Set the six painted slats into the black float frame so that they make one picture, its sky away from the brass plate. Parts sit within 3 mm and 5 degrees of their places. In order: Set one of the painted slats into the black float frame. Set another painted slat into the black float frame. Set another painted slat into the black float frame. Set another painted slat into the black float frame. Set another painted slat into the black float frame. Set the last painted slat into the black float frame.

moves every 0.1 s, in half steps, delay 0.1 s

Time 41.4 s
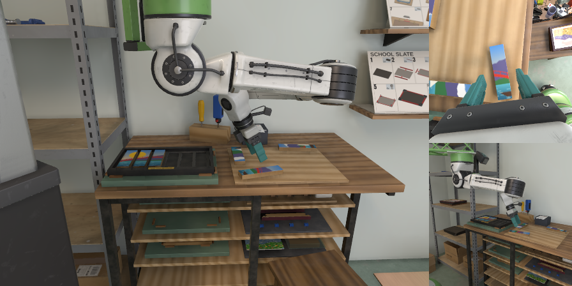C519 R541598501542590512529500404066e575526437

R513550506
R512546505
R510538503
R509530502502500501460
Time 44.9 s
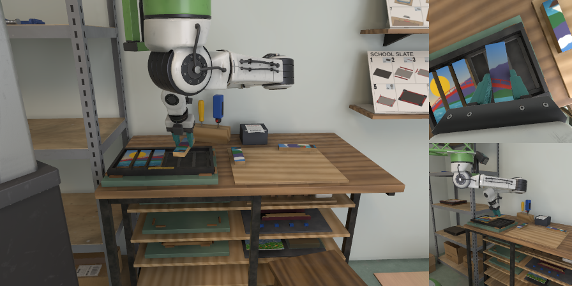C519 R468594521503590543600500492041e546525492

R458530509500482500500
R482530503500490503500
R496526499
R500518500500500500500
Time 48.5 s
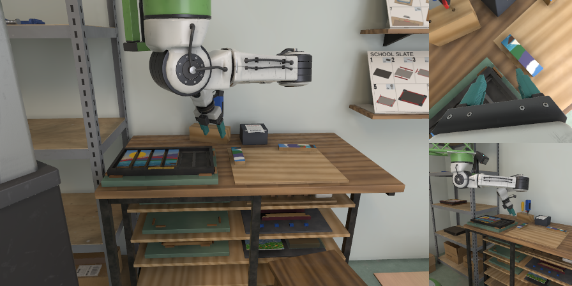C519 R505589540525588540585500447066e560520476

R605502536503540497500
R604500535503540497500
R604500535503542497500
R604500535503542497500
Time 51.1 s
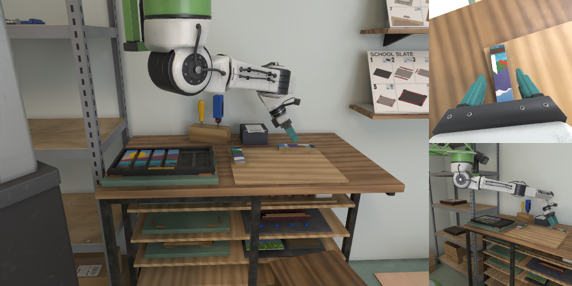C519 R591605565556583496493500400066e546532490

R517530499500500500460
R511518499500500500460
R506512500500500500460
R503504500
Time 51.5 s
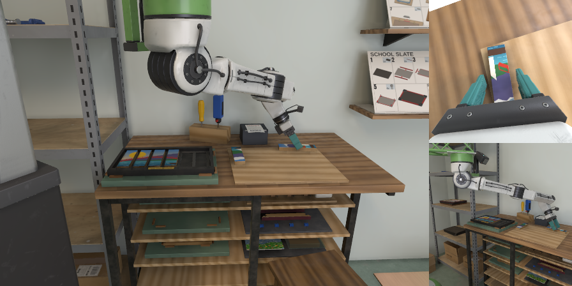C519 R594611565555583496492500400066e543535491

hold
R500498500500500500460
R500500500500500500460
R500500500500500500490
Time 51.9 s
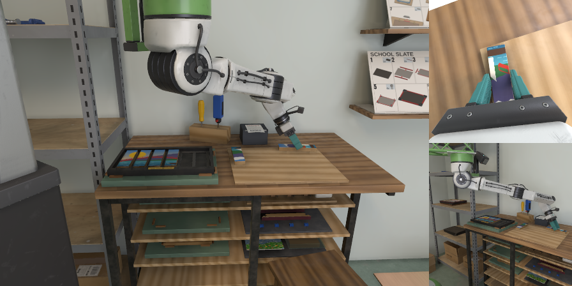C519 R594612565555583496492500400041e543535492

R500500500500500500490
R500500500500500500490
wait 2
R500480500
R498458499
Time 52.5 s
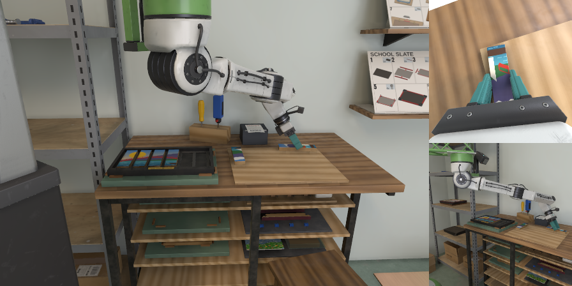C519 R594611565555583496492500400041e543535492

R498430499500498500500
R493418499500490500500
R477428496500472500500
R461454491500454500500e565462432
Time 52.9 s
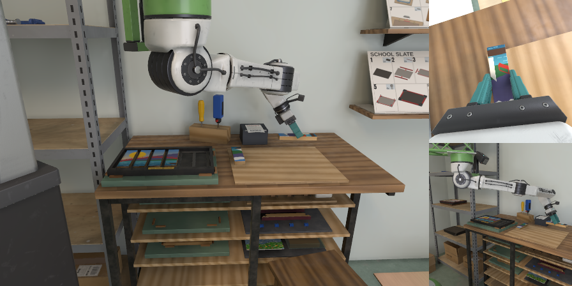C519 R592595565556583502503500400041e553526484

R451480487500442500500
R445494488499436502500
R441500489499436502500
R441500489500436500500
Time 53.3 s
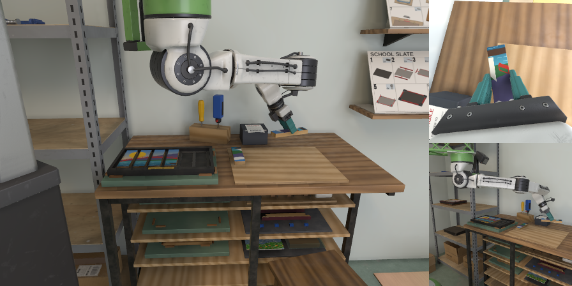C519 R580593562550583525545500411041e564522469

R439500488500434500500
R441500487500434503500
R441500487500436503500
R438500487502436501500
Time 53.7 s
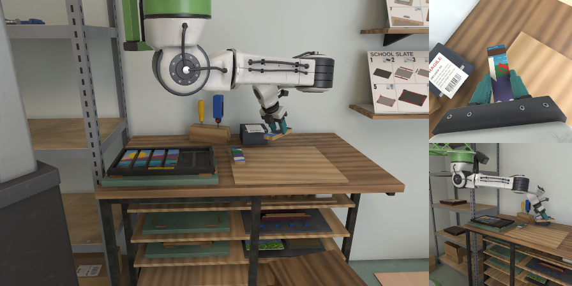C519 R569593560535583543578500437041e569521459

R438500487500434500500
R439500485500434500500
R438500484502436501500
R436498483500436503500
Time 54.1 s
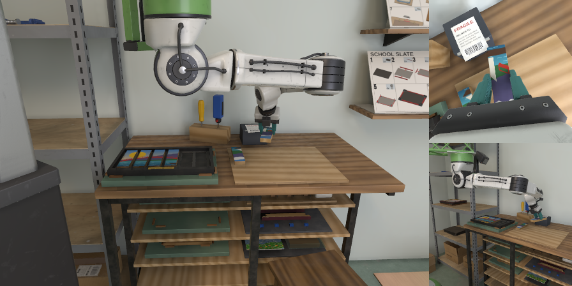C519 R554593556509583555599499486041e573522448

R437498481499434502500
R439500483500434500500
R439500480502436501500
R437500478502436501500
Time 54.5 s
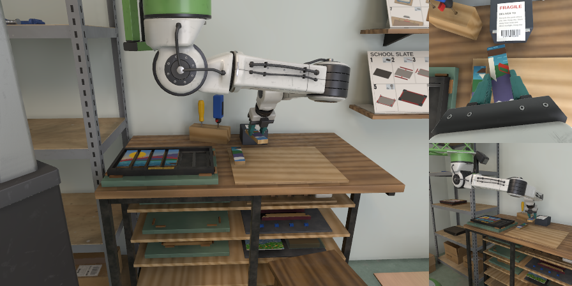C519 R541593552482583552594500533041e573527444

R438500477502434501500
R438500477500434500500
R440498475500436500500
R441498474499436502500
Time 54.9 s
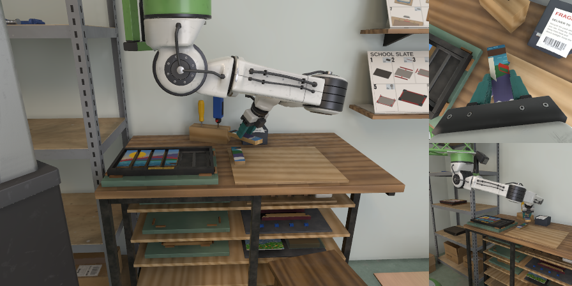C519 R528593547460583539569500573041e572533445

R442500472499436502500
R441500474500436500500
R442500472500436500500
R445498472500434500500
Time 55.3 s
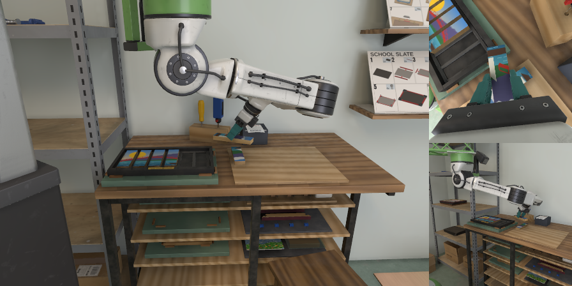C519 R515593541446583516528500596041e569536453

R446498471500434500500
R446500471500436500500
R448500472500436500500
R448498472500436500500
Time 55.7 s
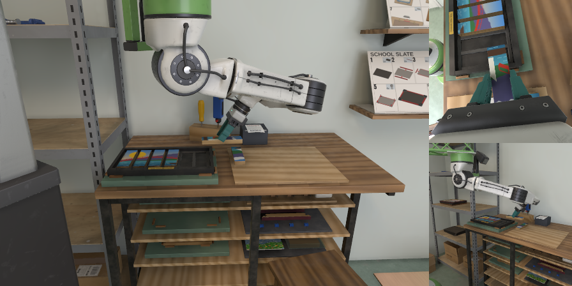C519 R504593535445583489480500598041e564536464

R451498472500436500500
R452500473500436500500
R452500473498436499500
R452500473498436499500e459474565
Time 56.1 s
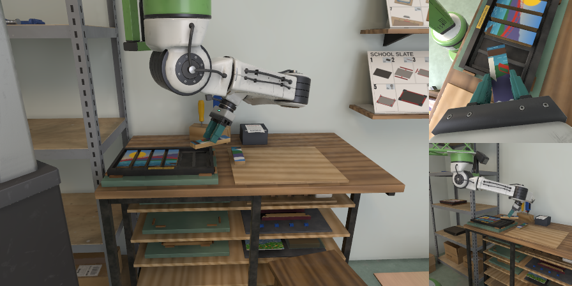C519 R495593530454583468442500581041e559535474

R454498474500436500500
R455498475500438500500
R455500475500438500500
R454500477500436500500
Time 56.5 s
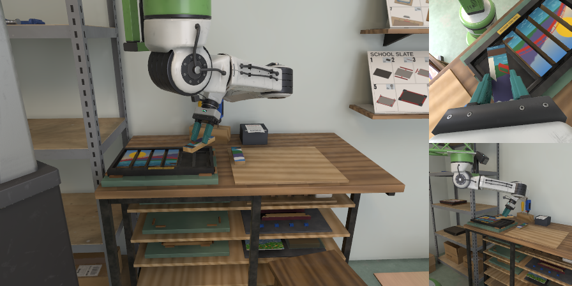C519 R484593524477583449409500541041e547530489

R457500480500438500500
R463504482500444500500
R472518487500458500500
R481530492500474500500
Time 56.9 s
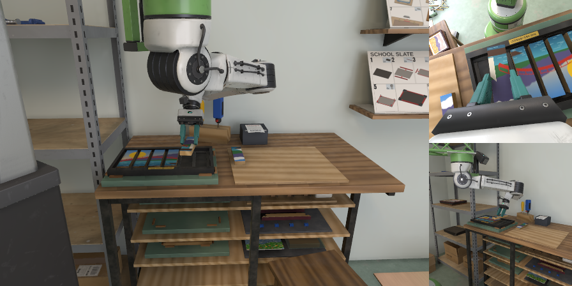C519 R476595520499583444400500501041e536529499

R491534495500488500500
R497528497
R500520500
R500514500
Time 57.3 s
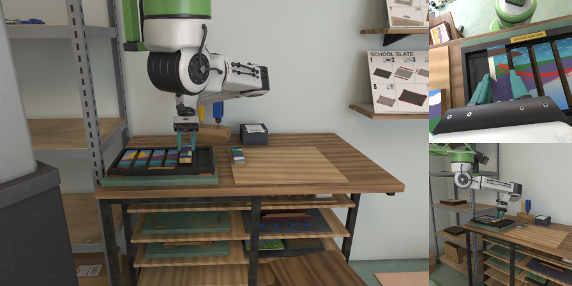C519 R475601520502583444400500496041e533532500

hold
hold
hold
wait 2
R499510502500498500500
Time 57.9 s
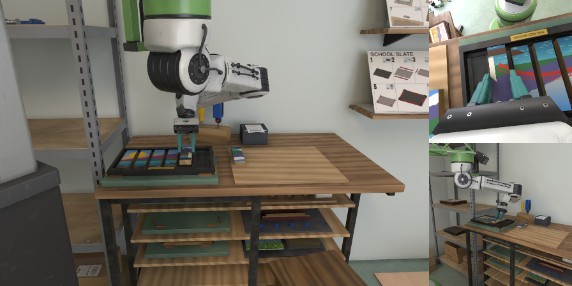C519 R474602520502583444400500496041e533532500

R497518503
R499520502
R499516502
R500512500
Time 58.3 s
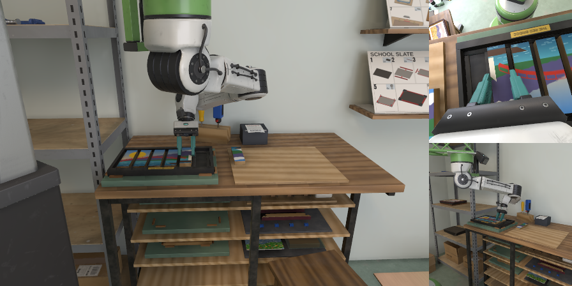C519 R474606520503583444400500495041e532534500

R500508500
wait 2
R500500500500500500514
R500500500500500500504
R500496500
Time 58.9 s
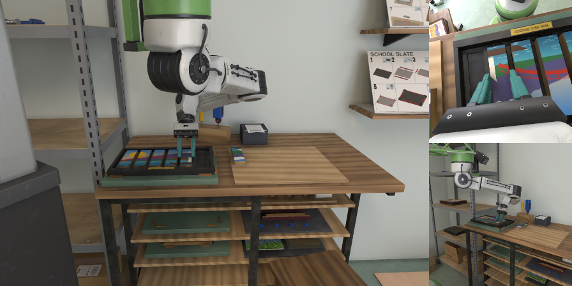C519 R474607520503583444400500495041e532535500

R500482500
R500462500
R501442498500502500500
R503430500500508500500
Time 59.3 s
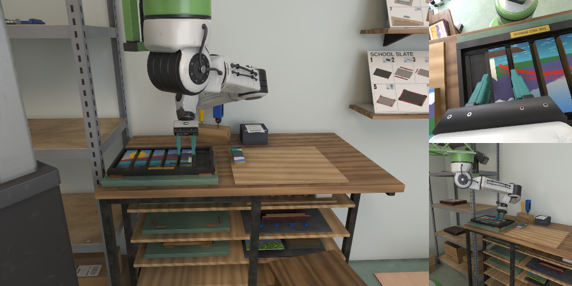C519 R474602520503583444400500495045e533531500

R512432502500528500500
R520446504500546500521
R525470505500558500500
R526490506500562500500
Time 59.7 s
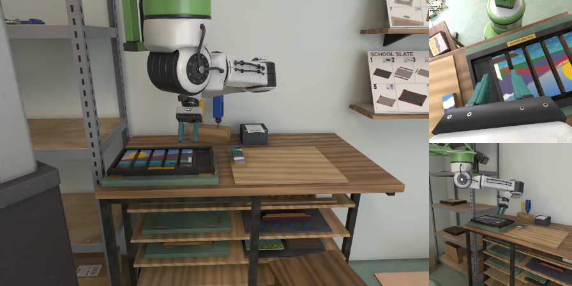C519 R477589521489584446402500519045e543527494

R528500508500562500500
R529502509501562498500
R529502509501564498500
R529502509503564500500
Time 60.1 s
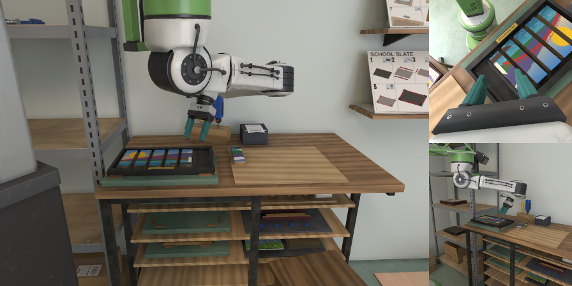C519 R483589523467584457421501561066e554530481

R529502512503562500500
R531502513500562500500
R532502514500564500500
R534500513501564498500e537496434
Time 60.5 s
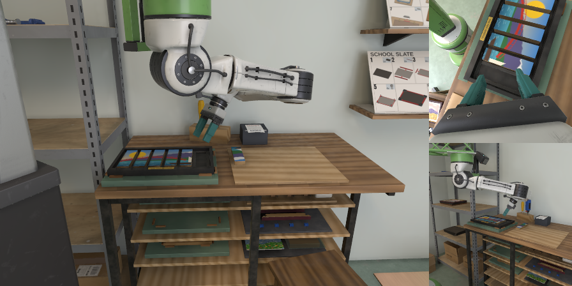C519 R489589525453584474452500588066e561532471

R535500511501562498500
R535502511500562500500
R535502514500562500500
R537500512500562497500
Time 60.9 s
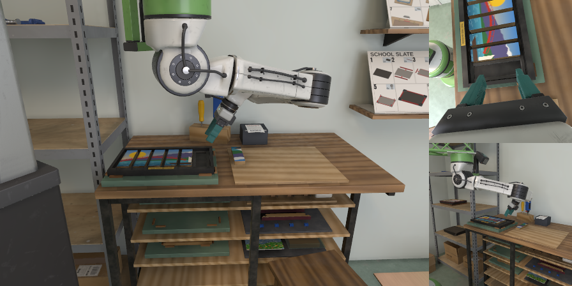C519 R497590528447585502503500600066e569531454

R539500512500564497500
R539502512500564500500
R539502512500562500500
R541500511498562499500
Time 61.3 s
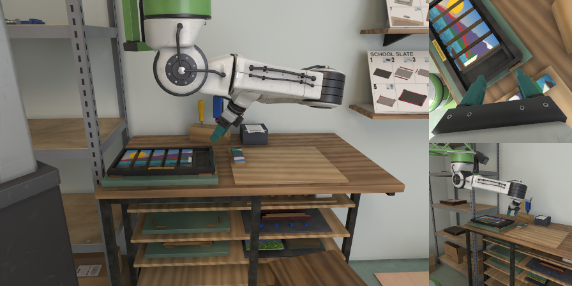C519 R506590531454585525548500588066e573528444

R541500511498564499500
R542502509498564499500
R542502509498564499500
R542500509498562499500e504476495
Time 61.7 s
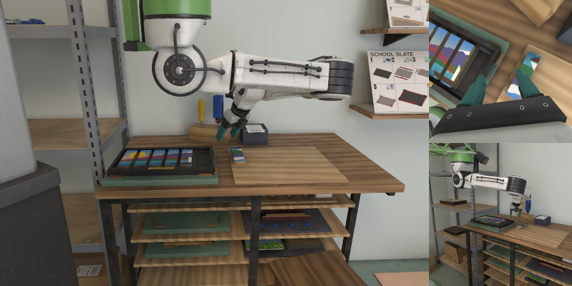C519 R515591533471586542582500557066e575520440

R542502509500560500500e500488500
R540504508500558500500e499502502
R532516511498548499500
R521528515498534499500
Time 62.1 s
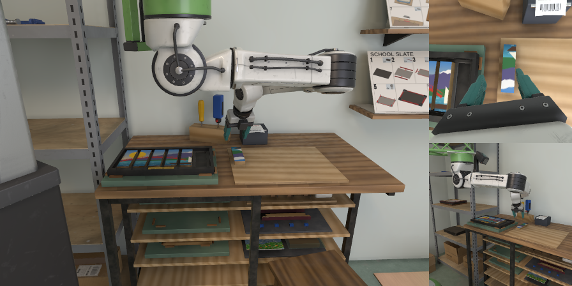C519 R523591535491586550599500517066e575520441

R513528516500520500500
R505522510
R502514504
R499504502498500499500
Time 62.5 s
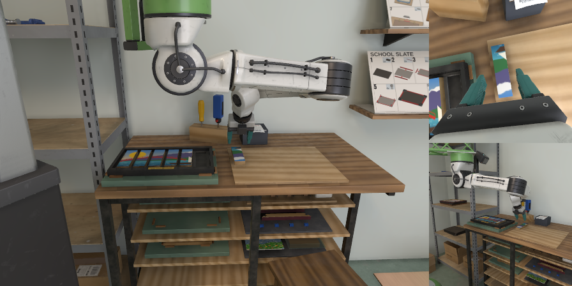C519 R526597537497586550600501505066e574524443

hold
hold
hold
R501522508
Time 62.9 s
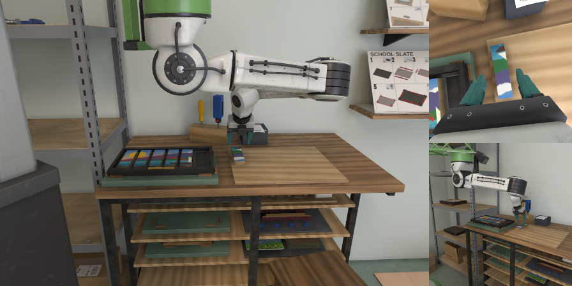C519 R526597538498587550600500505066e574524444

R500542518
R498550521
R499546520
R500540518
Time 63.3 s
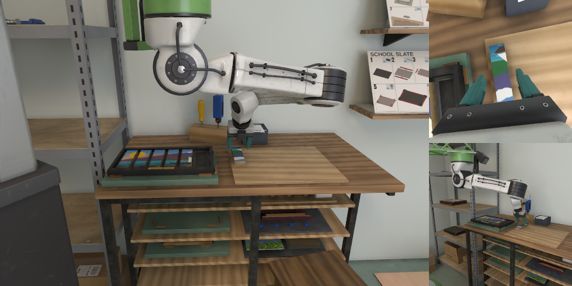C519 R525606541498587550600500505066e572530448

R500530516500500500460
R499518510501500498460
R499512504500500500460
hold
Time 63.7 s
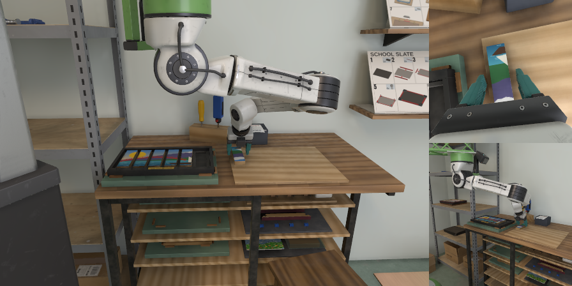C519 R525612544498587550600500505062e570534450

R500500500500500500460
R500498500500500500460
R500500500500500500460
R500500500500500500490
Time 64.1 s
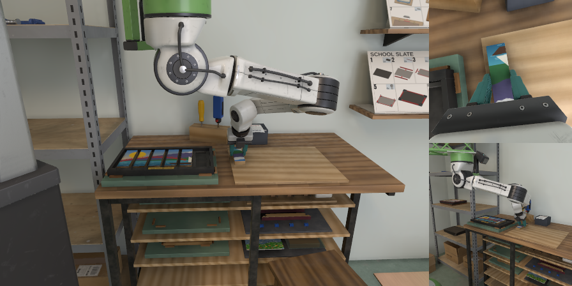C519 R525612544498587550600500505041e570534450

R500500500500500500490
R500500500500500500490
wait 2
R500480500
R500458500
R498430499500498500500e512454495
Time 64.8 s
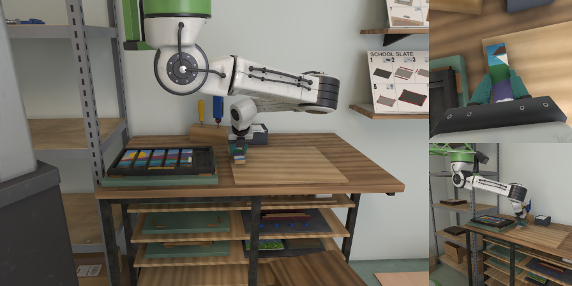C519 R525609544498587550600500505041e570533450

R494418498502490501500e512440495
R484430494500470500500e511448491
R472456490500450500500e507464488
R466478487500440500500e505488488
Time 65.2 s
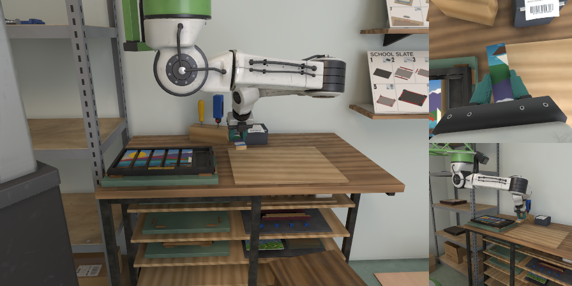C519 R522594543488587548597500525041e573521448

R468492486502436501500
R466500484502436501500
R466500484500436500500
R466500482500434500500
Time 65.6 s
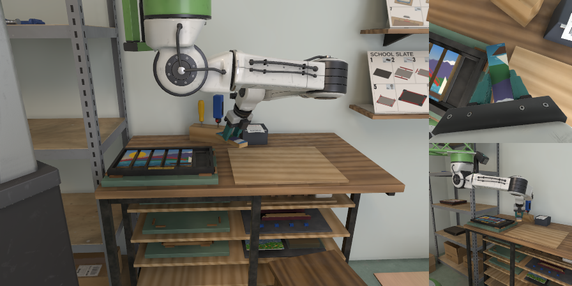C519 R515593540467587538575500566041e573524447

R467500483500434500500
R470500483500436500500
R469500481500436500500
R470500480500436500500
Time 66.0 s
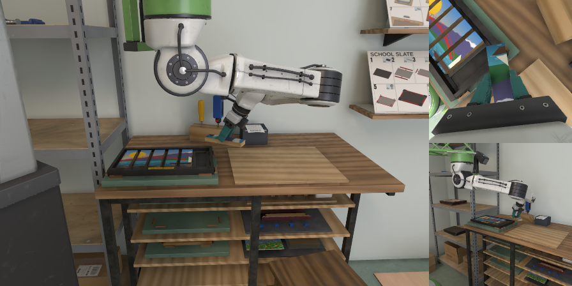C519 R509593537455587521542500591041e571529450

R471498481500436500500
R473498480500436500500
R474500478500436500500
R476500479500436500500
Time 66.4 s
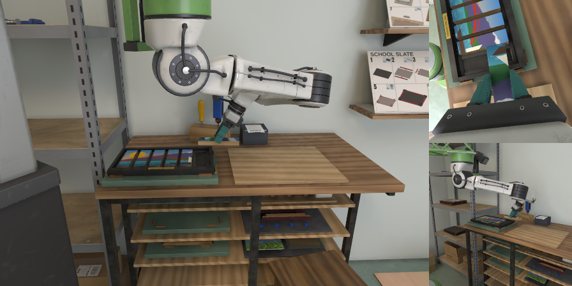C519 R502593532450587495490500599041e567531461

R476500482500436500500
R476500482500436500500
R477500481500436500500
R479498482500436500500
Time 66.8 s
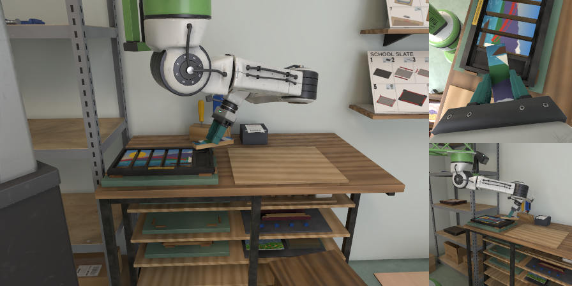C519 R497593528458586473445500584041e561530472

R479498482500436500500
R480500483500436497500
R482500485501436498500
R482498485500436500500
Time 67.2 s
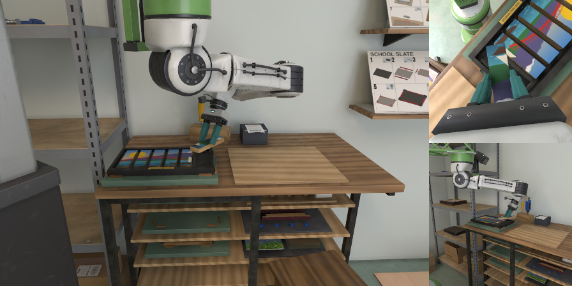C519 R493594525473587458416500554041e556529480

R482498485500438500500
R482502487500440500500
R483506489500446500500
R488518493500460500500
